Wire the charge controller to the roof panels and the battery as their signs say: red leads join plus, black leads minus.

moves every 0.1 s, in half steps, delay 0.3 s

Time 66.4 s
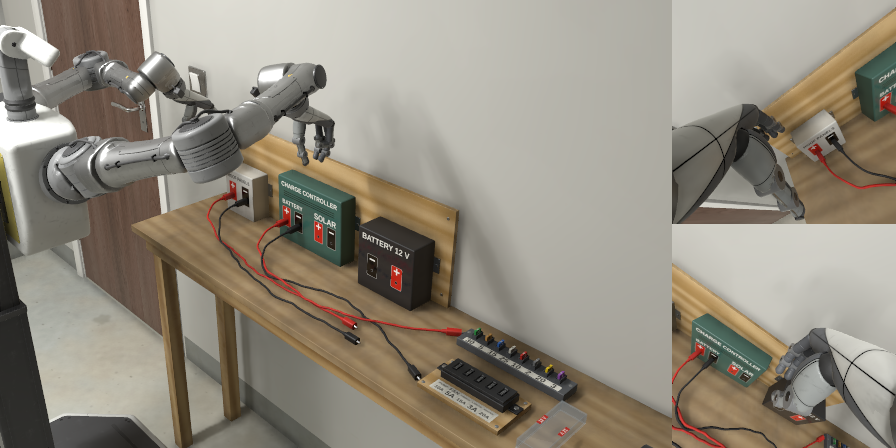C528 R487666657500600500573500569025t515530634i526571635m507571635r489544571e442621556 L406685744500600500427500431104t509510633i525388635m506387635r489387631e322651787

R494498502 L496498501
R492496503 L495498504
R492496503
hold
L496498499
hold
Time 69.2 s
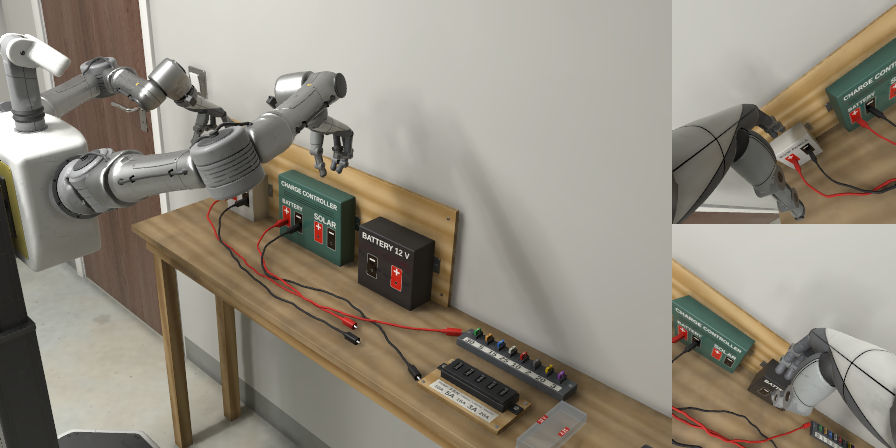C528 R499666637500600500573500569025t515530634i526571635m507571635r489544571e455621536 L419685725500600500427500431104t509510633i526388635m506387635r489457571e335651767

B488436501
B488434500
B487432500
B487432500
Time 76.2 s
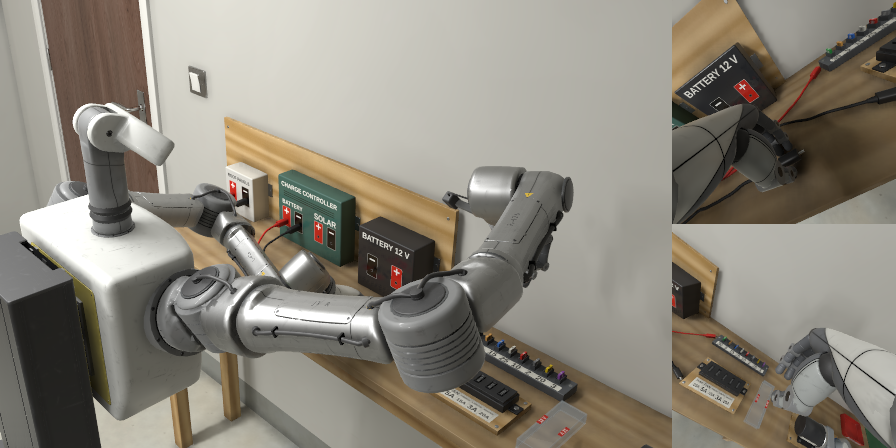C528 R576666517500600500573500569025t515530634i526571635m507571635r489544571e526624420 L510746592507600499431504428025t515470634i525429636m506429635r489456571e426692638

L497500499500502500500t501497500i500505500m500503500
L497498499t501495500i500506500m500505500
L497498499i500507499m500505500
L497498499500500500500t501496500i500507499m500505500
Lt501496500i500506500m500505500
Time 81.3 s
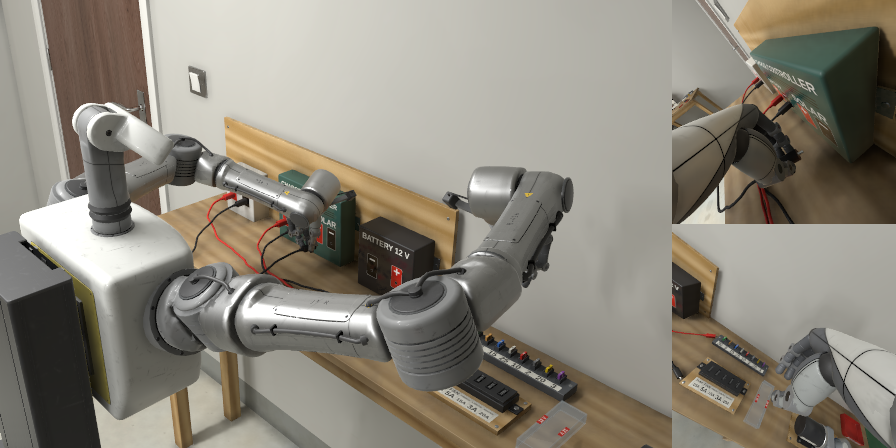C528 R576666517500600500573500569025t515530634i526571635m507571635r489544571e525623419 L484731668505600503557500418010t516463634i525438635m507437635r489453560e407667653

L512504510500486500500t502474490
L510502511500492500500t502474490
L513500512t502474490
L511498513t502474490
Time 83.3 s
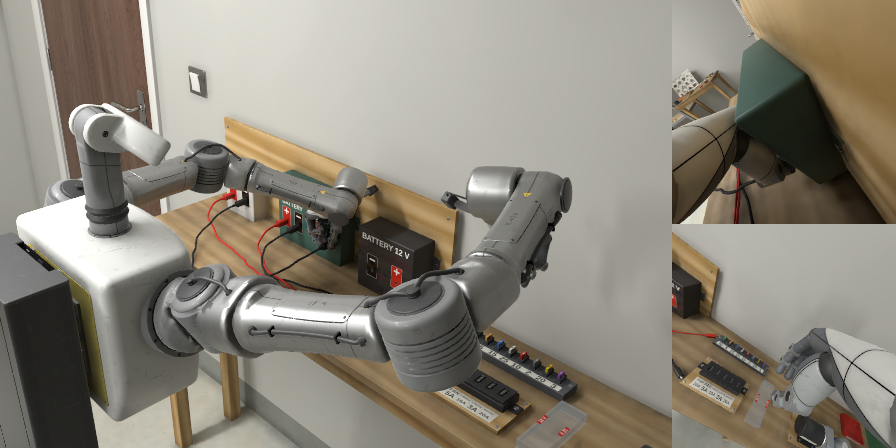C528 R575665517500600500572500569025t515530634i526571635m507571635r489544571e526623420 L495733676504600505571500430009t516463634i525438635m506438635r489454560e425667645

L494498496t507451470
L494496496t507451470
Lt507451470
Lt507451470
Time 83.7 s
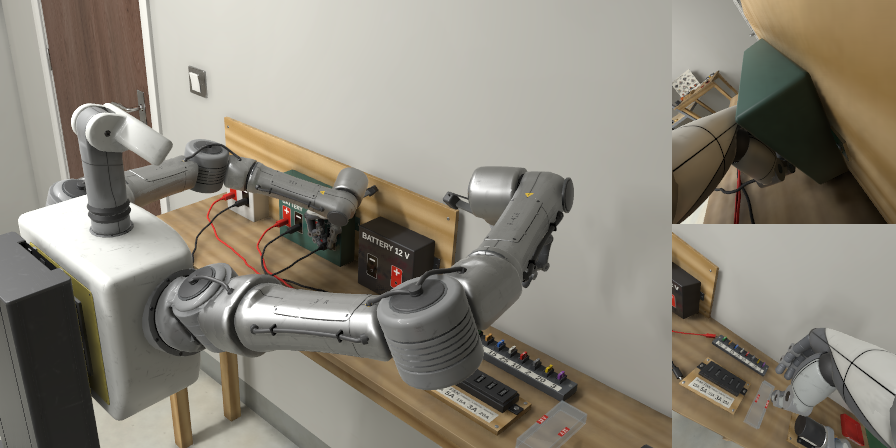C528 R576666518500600500573500569025t515530634i526571635m507571635r489544571e526623420 L495733675504600505571500430009t516463633i525438635m507437635r489454560e424667646

Lt507451470m497525485
Lt507451470i495528486
Lt507451470
L501496504t507451470
L507496508t507451470
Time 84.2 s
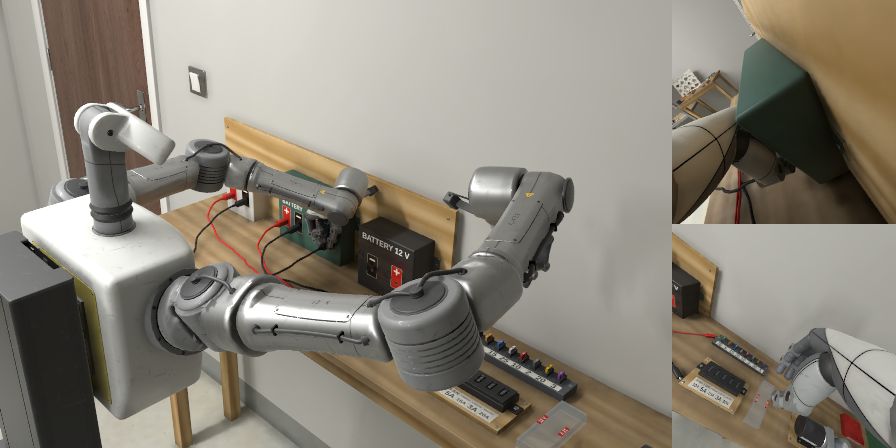C528 R576666517500600500573500569025t515530634i526571635m507571635r489544571e525623419 L495733675504600505572500430009t516462633i525437636m508437635r489454560e424667646

L504496505t507451470
L498498501498498501500t505461481i497521491m498519490e507494495
L496498499t501486495i499507497m499507497
L495498498t500501500i499500500m499500500
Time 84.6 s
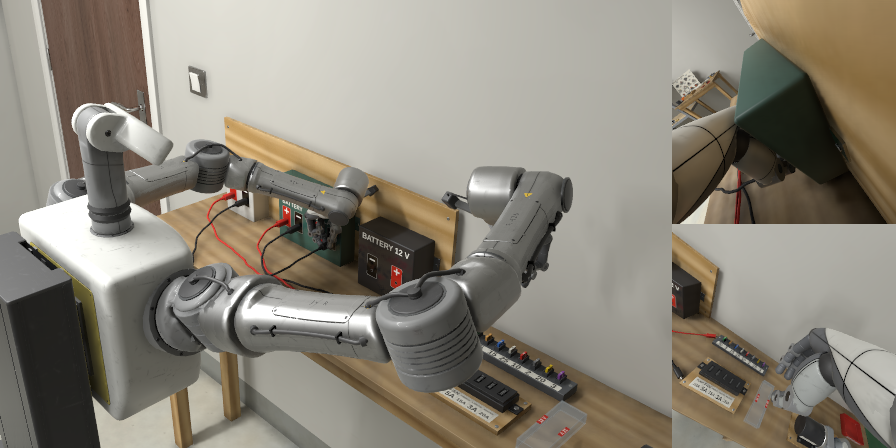C528 R576665517500600500573500569025t515530634i526571635m507571635r489544571e525623419 L495733675504600505572500430009t516462633i525437636m508437635r489454560e424667645

Li499499500m499500500
Li499499500m500500499
Lt500500499m499500499
Lt500502499i499498499m499498499
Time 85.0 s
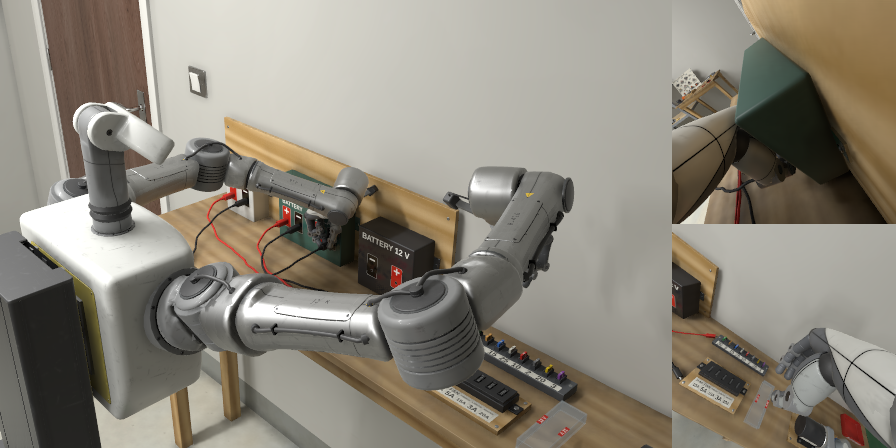C528 R576666517500600500573500569025t515530634i526571635m507571635r489544571e525623419 L495733675504600504572500431013t516465634i525436636m508436636r489454560e424666646

Lt499506500i500494500m499494500r500501503
L497494499t499507501i500493500m499493500r500502506
L494480496t499506501i501496500m499496500r500503507
L490466489500502500500m500499500r500501506
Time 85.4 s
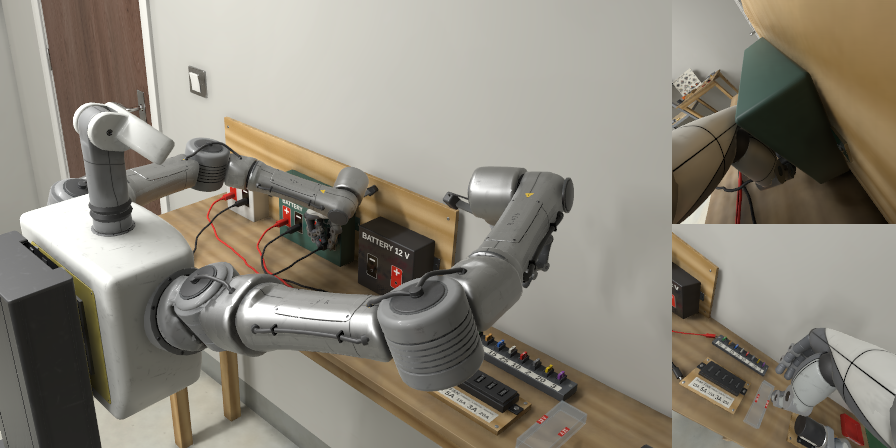C528 R576666517500600500573500569025t515530634i526571635m507571635r489544571e525623419 L495733675504600504572500431016t516466633i525434635m508433635r489454560e424666646

L490460474500512500500t500500501r500500505e488456509
Re505500507 L492464460501522502500t500498500e488450509
L499476449501530502500e492468507
L504490445500536500500t500498500
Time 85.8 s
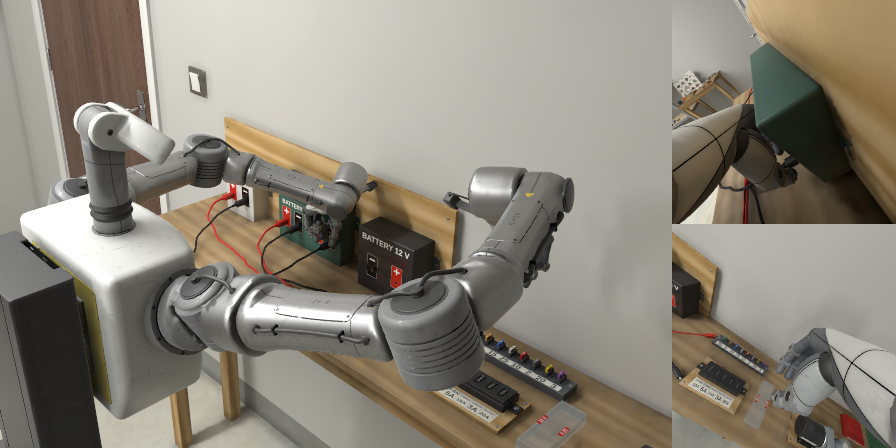C528 R576666517500600500573500569025t515530634i526571635m507571635r489544571e525623419 L494729673504600504571500429028t515473634i526429635m507428635r489457569e423664647

L505496445500538500500t500499500
L505496445498538501500
L504496445498538501500
L504496445500538500500
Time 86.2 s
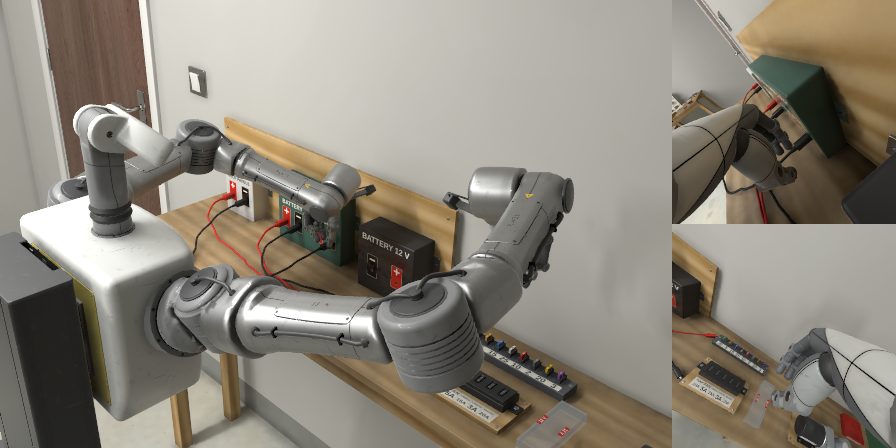C528 R576666517500600500573500569025t515530634i526571635m507571635r489544571e525624419 L495724662504600504552501415026t515471634i526429635m507428635r489456571e419657649

L505496443500538500500
L505496443500538500500
L505498445500538500500e500492500
L505500445500538500500e502492499
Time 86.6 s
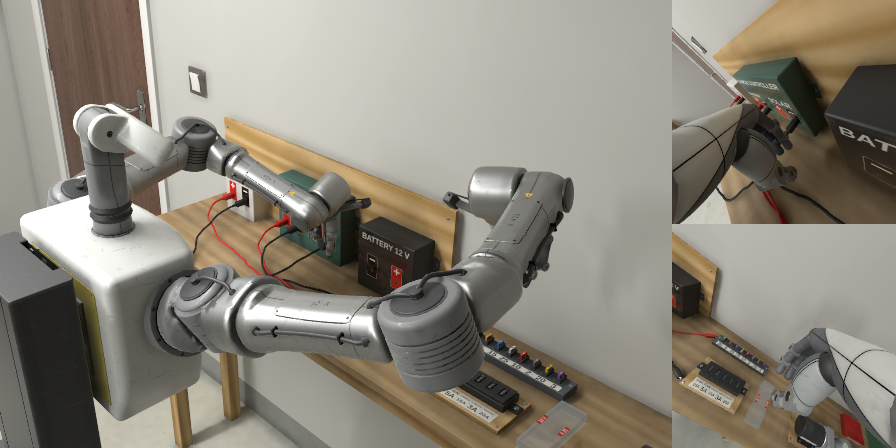C528 R576666517500600500573500569025t515530634i526571635m507571635r489544571e525624419 L496724650505600503526502403026t515470634i526429635m507428635r489456571e417656650

L505500445499538498500e498498501
L505502443499538498500
L505502445500538500500
L505500445500538500500
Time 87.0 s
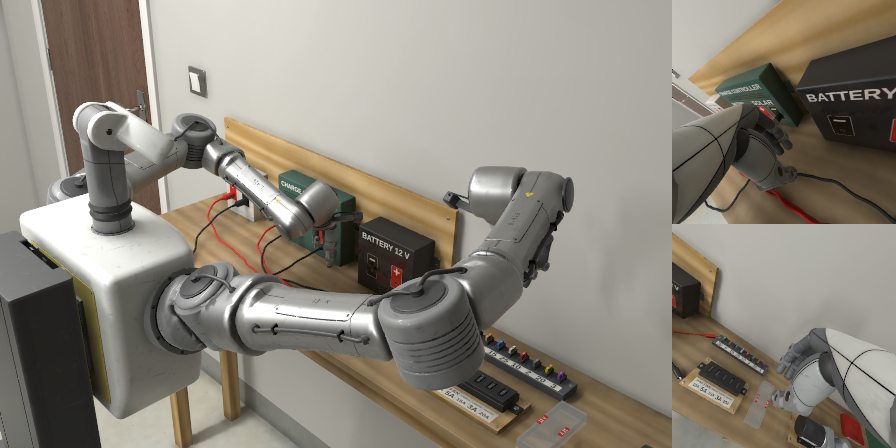C528 R576666517500600500573500569025t515530634i526571635m507571635r489544571e525623419 L498724637506600502494503400026t515470634i526429635m507428635r489456571e416654650

L505502445500538500500
L505502445500538500500
L505502443499538498500
L504506445499536498500
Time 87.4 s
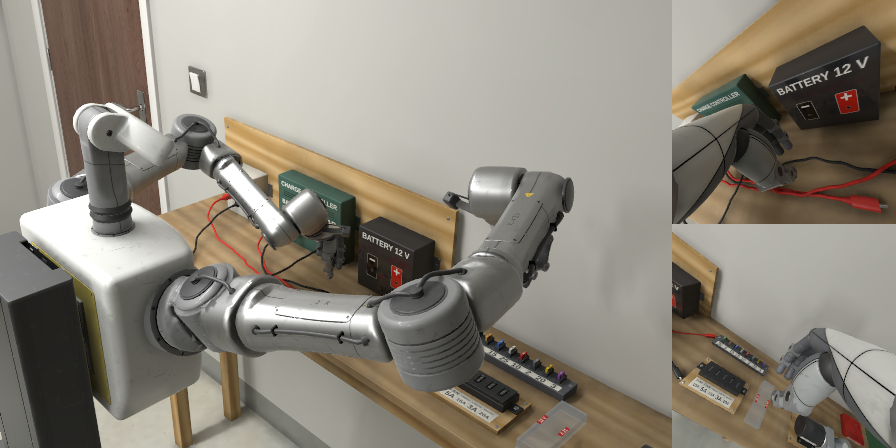C528 R576666517500600500573500569025t515530634i526571635m507571635r489544571e525623419 L500724626506600501469503405026t515470634i526429635m507428635r489456571e416654650

L505514449500536500500
L509524454500534500500
L513540472500526500500
L513552489499516498500
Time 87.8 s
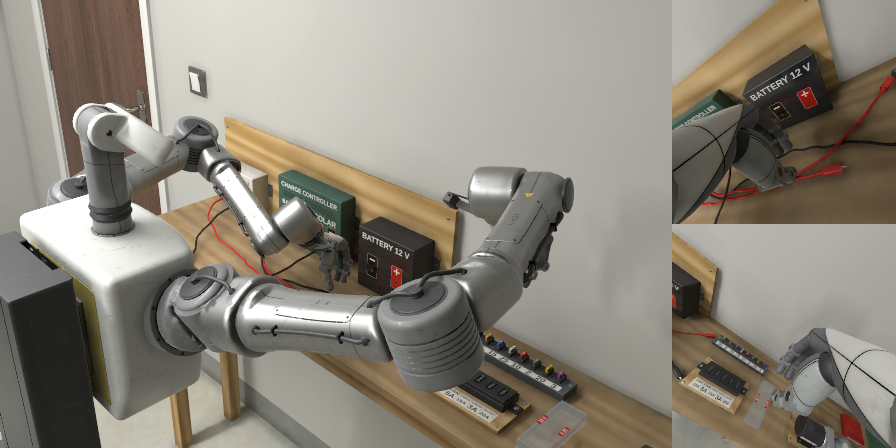C528 R576666517500600500573500569025t515530634i526571635m507571635r489544571e525623419 L501726614506600500444504417026t515470634i526429635m507428635r489456571e417656650

L508544499497508499500
L504528505
L499512504
hold
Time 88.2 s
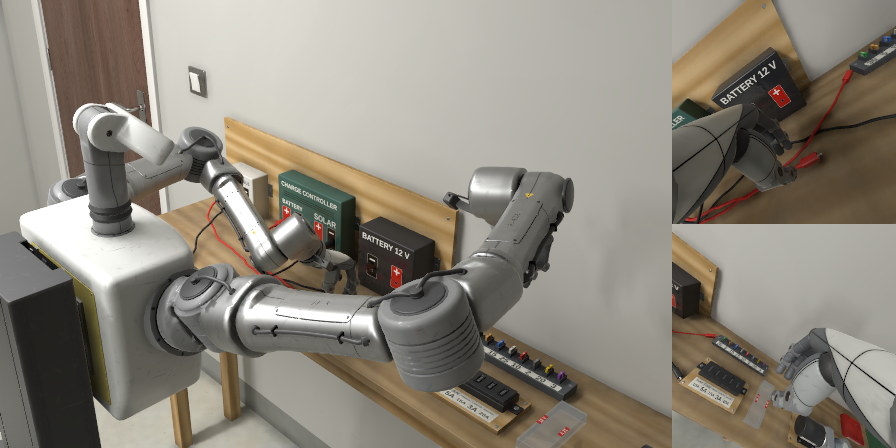C528 R576666517500600500573500569025t515530634i526571635m507571635r489544571e526623419 L504735608506600499430504428026t515470634i526429635m507428635r489456571e419662649

hold
hold
L502510495
L509522490
L512530487e524522485
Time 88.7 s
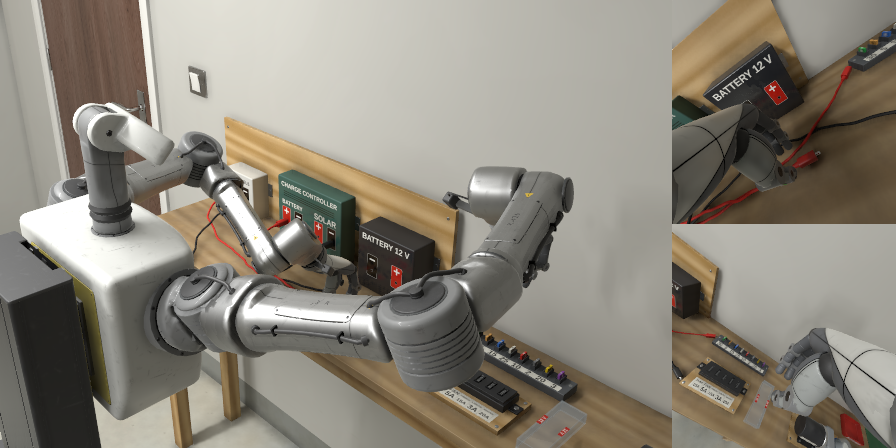C528 R576666517500600500573500569025t515530634i526571635m507571635r489544571e525623419 L505738609506600499430503428026t515470634i526429635m507428635r489456571e419665649

L511530490502498499500e522522485
L507524489e519520487
L504518492t500498500i500502500m500502500
L501510496t501495500i500505500m500505500
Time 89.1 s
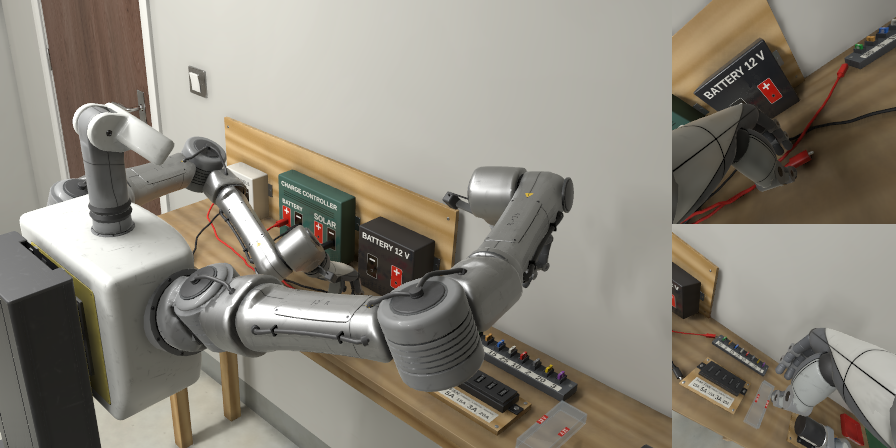C528 R576666517500600500573500569025t515530634i526571635m507571635r489544571e525623419 L507742607506600499430503428026t515470634i526429635m507428635r489456571e421668647

Lt501495500
L496502501t501495500i500505500m500505500
Lt501496500i500505500m500506500
Lt501496500i500505500
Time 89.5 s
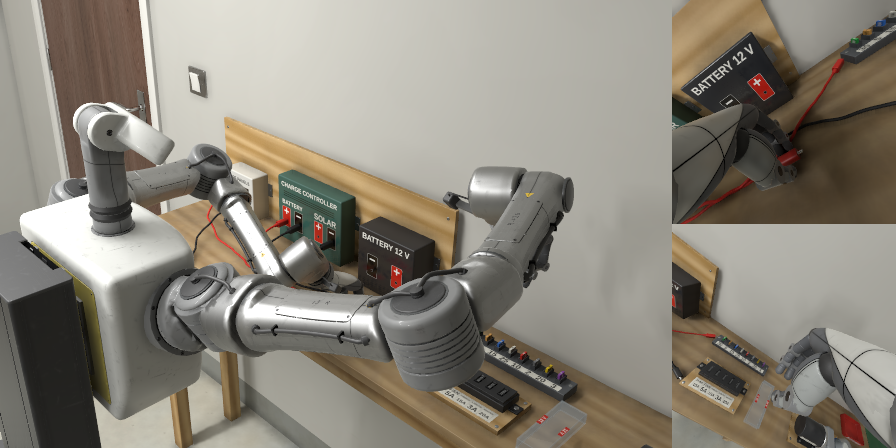C528 R576666517500600500573500569025t515530634i526571635m507571635r489544571e525623419 L509746606506600500431504428022t515468634i526431635m507430635r489456571e424671645

Lt500495499i499503499m499504499
L495504498t502483495i498509497m499509496r500500498
Lt503473490i497514495m499514494r500500497
Lt503471487i497516494m499515493r500500497
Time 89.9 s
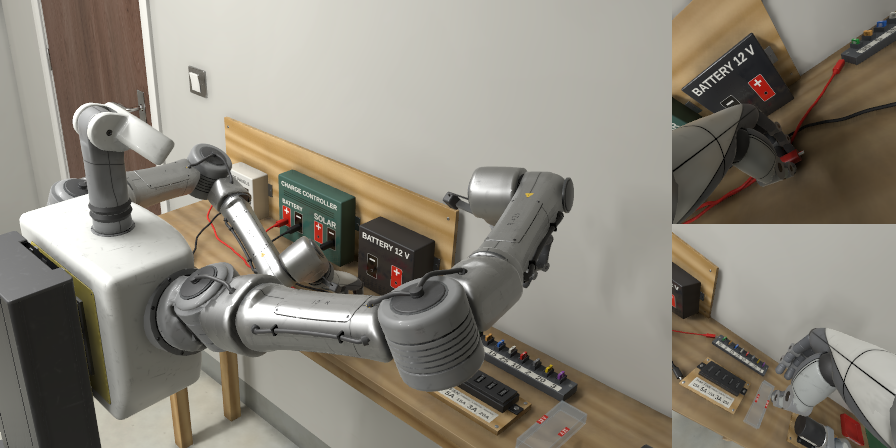C528 R576666517500600500573500569025t515530634i526571635m507571635r489544571e526623419 L509746606507600500431505428014t516464635i526436636m507433636r489456571e424671645

Lt503472488r500500497
Lt503472488r500500497
Lt503472488i498516494r500500497
L496500501t503472488r500499497
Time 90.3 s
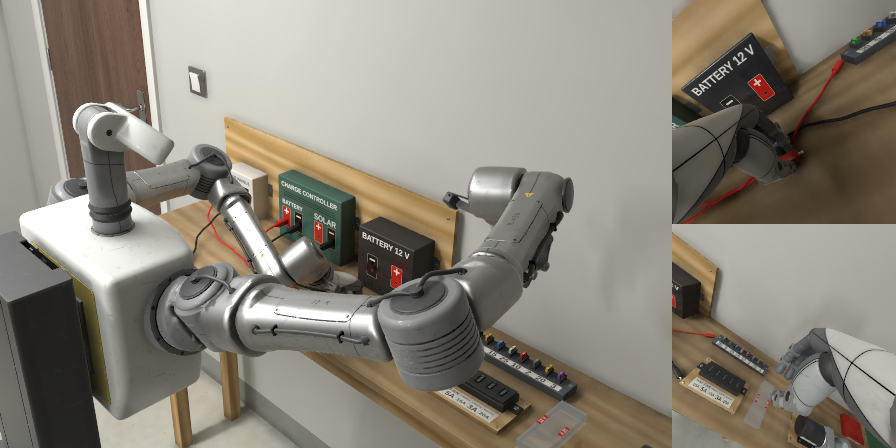C528 R576666517500600500573500569025t515530634i526571635m507571635r489544571e526623419 L509746606507600500431505428010t517462634i525436636m507435635r489456568e424671645

L496488501t503472488r500499497
L493472505t503472488r500499497
L488454515498492501500t503472488
L482446528498484501500t503472488r500499498e489462510
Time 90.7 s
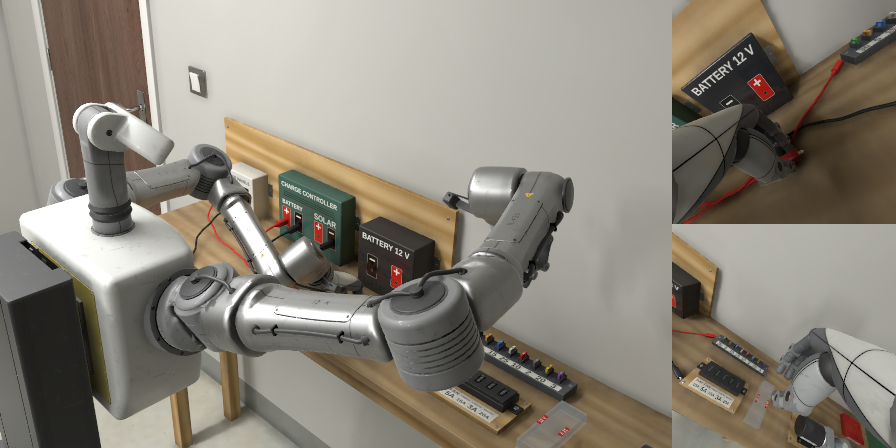C528 R576666517500600500573500569025t515530634i526571635m507571635r489544571e526623419 L509746606507600500431504428010t517462634i526436636m507435635r489456564e424671645

L472454546500474500500t503472488e481466513
L465466562500468500500t503472488r500499499e468474518
L461472569500464500500t503472488
L461474569498464501500t503472488
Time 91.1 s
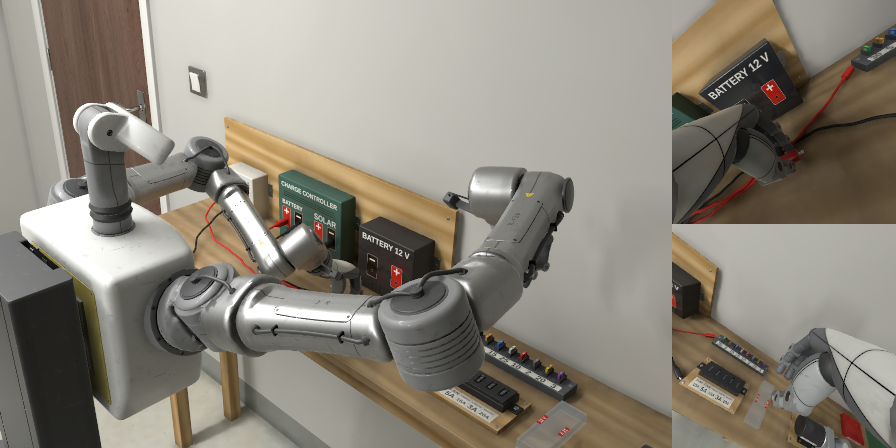C528 R576666517500600500573500569025t515530634i526571635m507571635r489544571e525623419 L507738609506600499435503424010t517462634i526436636m506435635r489455561e422665647

L461476568498464501500t503472488
L461480568501464502500t503472488e476484511
L463482569501464502500t503472488e476482509
L463484569501464502500t503472488e477486508
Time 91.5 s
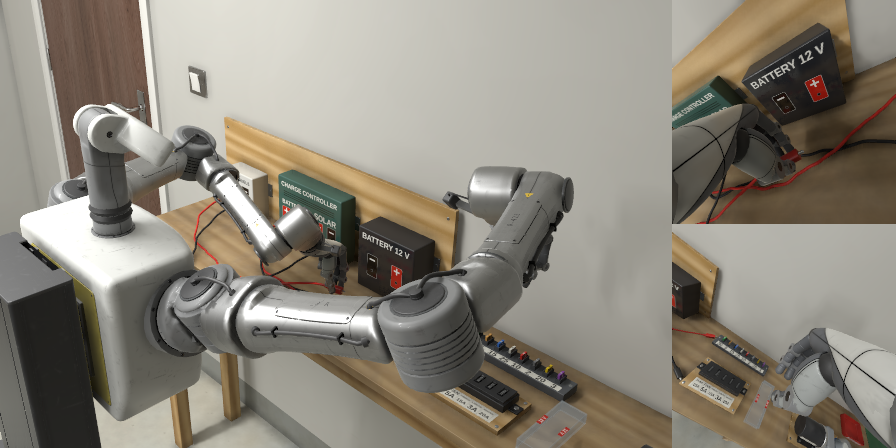C528 R576666517500600500573500569025t515530634i526571635m507571635r489544571e525624419 L500732623507600500456503410010t517462634i526436636m506435635r489454560e414661651

L461488568500464500500t503472488
L461492569500464500500t503472488
L461496569498464501500t503472488
L461498569501464502500t503472488
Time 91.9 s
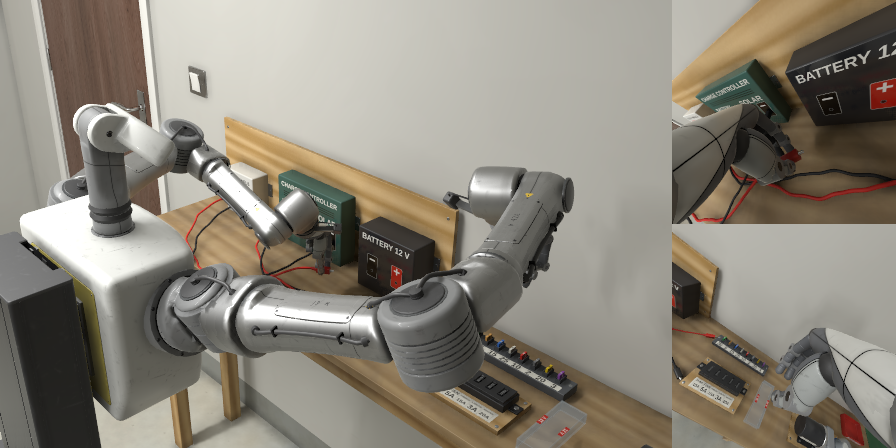C528 R576666517500600500573500569025t515530634i526571635m507571635r489544571e525623419 L492728638506600501482502402010t517462634i526436636m506435635r489454560e407658654

L463502567501464502500t503472488e487496505
L463504567500464500500t503472488
L465502566500464500500t503472488
L464504564500466500500t503472488
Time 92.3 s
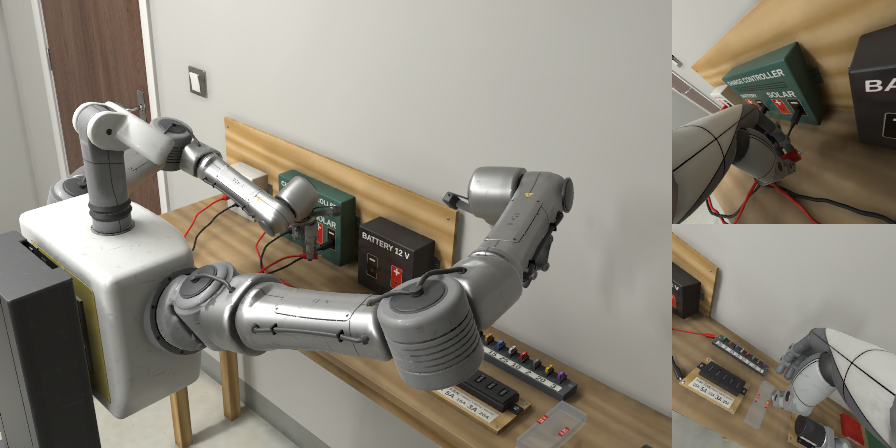C528 R576666517500600500573500569025t515530634i526571635m507571635r489544571e525623419 L483727655505600502512501401010t517462634i526436636m506435635r489454560e400657656

L467504555500472500500t503472488
L473502544500478500500t503472488
L481502530500484500500t503472488
L488500519501490502500t503472488
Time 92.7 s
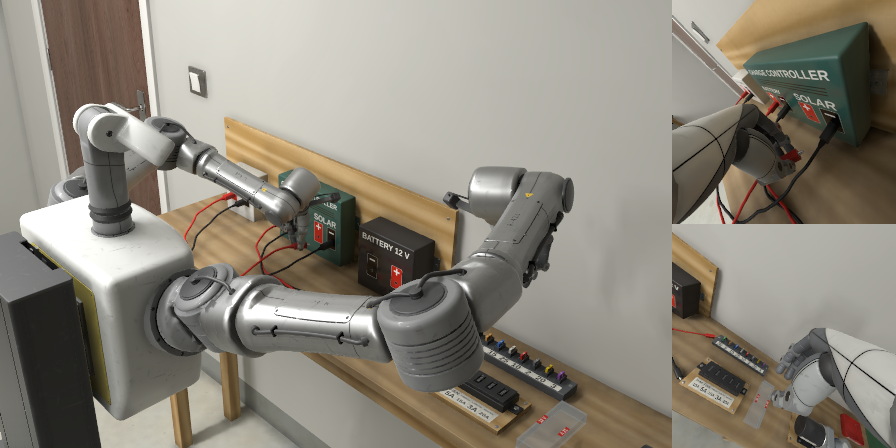C528 R576666517500600500573500569025t515530634i526571635m507571635r489544571e525623419 L477728667505600502535500406010t517462634i526436636m506435635r489454560e397658657

L493498509501494502500t503472488
L496498501t503472488
Lt503472488
Lt503472488
